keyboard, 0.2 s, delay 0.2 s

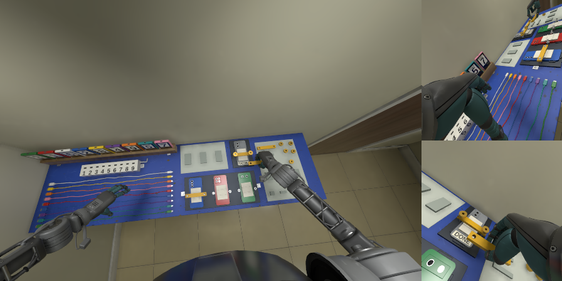R 271 778 173, -1 100 0, -11 0 99, 16, tips 15 32 124, 24 62 125, 7 62 125, -10 42 56. L -423 708 -27, 0 100 0, -44 0 -90, 96, tips 15 12 123, 21 -106 124, 4 -106 125, -13 -107 122. Base. Head -9 69. Camera 864, 0 93 36, 100 0 0

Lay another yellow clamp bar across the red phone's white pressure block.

R> a36 s27 x15
